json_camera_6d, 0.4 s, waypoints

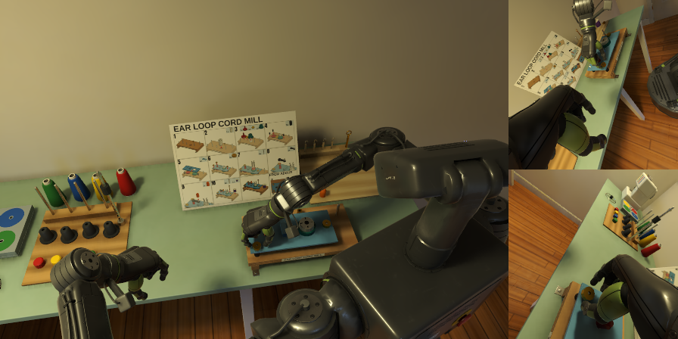R 9 212 1060, 4 70 71, -100 5 0, 19, tips 15 23 124, 15 70 126, 7 44 74, -10 40 66, -22 39 59. L -230 263 840, 4 71 71, -61 58 -54, 25, tips 15 -19 125, 15 -74 125, 7 -44 74, -10 -40 66, -21 -39 60. Base. Camera 1770, -3 -70 -71
{"right": {"position": [0.009, 0.212, 1.060], "rotation": [0.032, 0.708, -0.705, -0.999, 0.048, 0.003], "gripper": 0.019, "thumb": [0.015, 0.023, 0.124], "index": [0.015, 0.070, 0.126], "middle": [0.007, 0.044, 0.074], "ring": [-0.010, 0.040, 0.066], "little": [-0.022, 0.039, 0.059]}, "left": {"position": [-0.230, 0.263, 0.840], "rotation": [0.794, 0.406, -0.452, -0.607, 0.580, -0.544], "gripper": 0.025, "thumb": [0.015, -0.019, 0.125], "index": [0.015, -0.074, 0.125], "middle": [0.007, -0.044, 0.074], "ring": [-0.010, -0.040, 0.066], "little": [-0.021, -0.039, 0.060]}, "base": [0.000, 0.000, 0.000]}

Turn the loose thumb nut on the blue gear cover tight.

{"right": {"position": [0.008, 0.210, 1.060], "rotation": [0.601, 0.550, -0.579, -0.798, 0.446, -0.405], "gripper": 0.018, "thumb": [0.015, 0.023, 0.124], "index": [0.015, 0.070, 0.126], "middle": [0.007, 0.043, 0.074], "ring": [-0.010, 0.040, 0.065], "little": [-0.021, 0.039, 0.059]}, "left": {"position": [-0.230, 0.263, 0.840], "rotation": [0.794, 0.406, -0.452, -0.607, 0.579, -0.544], "gripper": 0.025, "thumb": [0.015, -0.019, 0.124], "index": [0.015, -0.074, 0.125], "middle": [0.007, -0.044, 0.074], "ring": [-0.010, -0.040, 0.065], "little": [-0.022, -0.039, 0.059]}, "base": [0.000, 0.000, 0.000]}
